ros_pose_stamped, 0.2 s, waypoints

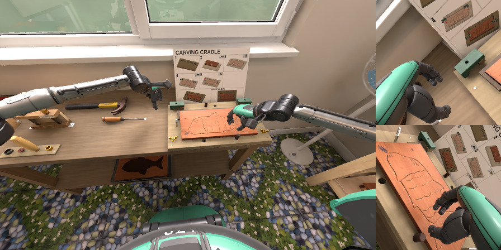R 465 -266 67, 4 -4 -100, 90 44 2, 30, tips 15 25 125, 24 71 126, 6 69 125, -10 40 66, -22 39 59. L 623 86 87, 1 0 -100, -98 18 -1, 50, tips 15 -14 124, 24 -79 125, 6 -79 125, -10 -40 66, -21 -40 59. Base. Head -6 44. Camera 139 -9 511, 61 -8 -79, -10 -99 1
right_pose: {position: {x: 0.4654, y: -0.2659, z: 0.0666}, orientation: {x: 0.528, y: 0.849, z: -0.007, w: 0.026}}
right_gripper: {position: 0.0301}
right_thumb: {thumb_x: 0.0148, thumb_y: 0.0248, thumb_z: 0.1245}
right_index: {index_x: 0.0239, index_y: 0.0708, index_z: 0.1258}
right_middle: {middle_x: 0.0062, middle_y: 0.0692, middle_z: 0.1254}
right_ring: {ring_x: -0.0098, ring_y: 0.0402, ring_z: 0.0657}
right_little: {little_x: -0.0215, little_y: 0.0391, little_z: 0.0594}
left_pose: {position: {x: 0.6234, y: 0.0861, z: 0.0875}, orientation: {x: -0.642, y: 0.767, z: -0.003, w: 0.002}}
left_gripper: {position: 0.0500}
left_thumb: {thumb_x: 0.0153, thumb_y: -0.0144, thumb_z: 0.1242}
left_index: {index_x: 0.0237, index_y: -0.0794, index_z: 0.1255}
left_middle: {middle_x: 0.0060, middle_y: -0.0793, middle_z: 0.1248}
left_ring: {ring_x: -0.0100, ring_y: -0.0401, ring_z: 0.0658}
left_little: {little_x: -0.0211, little_y: -0.0395, little_z: 0.0592}
base: {forward: 0.0000, left: 0.0000, turn_left: 0.000}
head: {pan: -0.106, tilt: 0.767}

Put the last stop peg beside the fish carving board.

right_pose: {position: {x: 0.5183, y: -0.2413, z: 0.0666}, orientation: {x: 0.538, y: 0.843, z: -0.008, w: 0.026}}
right_gripper: {position: 0.0300}
right_thumb: {thumb_x: 0.0149, thumb_y: 0.0245, thumb_z: 0.1245}
right_index: {index_x: 0.0239, index_y: 0.0688, index_z: 0.1258}
right_middle: {middle_x: 0.0061, middle_y: 0.0697, middle_z: 0.1254}
right_ring: {ring_x: -0.0098, ring_y: 0.0402, ring_z: 0.0659}
right_little: {little_x: -0.0209, little_y: 0.0394, little_z: 0.0586}
left_pose: {position: {x: 0.6245, y: 0.0860, z: 0.0864}, orientation: {x: -0.642, y: 0.767, z: -0.006, w: -0.001}}
left_gripper: {position: 0.0502}
left_thumb: {thumb_x: 0.0154, thumb_y: -0.0141, thumb_z: 0.1242}
left_index: {index_x: 0.0237, index_y: -0.0795, index_z: 0.1255}
left_middle: {middle_x: 0.0060, middle_y: -0.0794, middle_z: 0.1248}
left_ring: {ring_x: -0.0101, ring_y: -0.0400, ring_z: 0.0658}
left_little: {little_x: -0.0208, little_y: -0.0396, little_z: 0.0592}
base: {forward: 0.0000, left: -0.0003, turn_left: 0.000}
head: {pan: -0.103, tilt: 0.767}
